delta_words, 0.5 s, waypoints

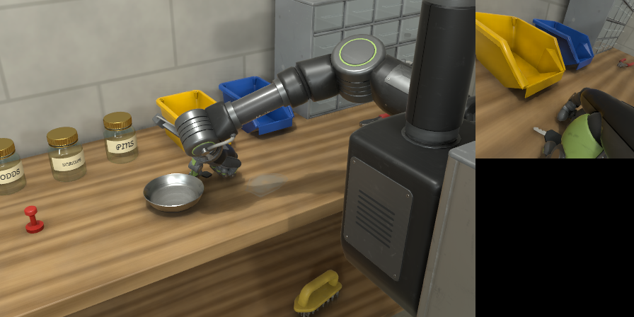R -79 568 967, -31 91 26, 66 1 75, 23, tips 18 24 98, 20 76 97, 6 50 71, -12 46 64, -26 44 58. Camera 575, -1 49 87, 100 2 0

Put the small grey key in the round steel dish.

R right 1 down 9 tipaway 0t500500500i500500499m500500500r500501500l500500500
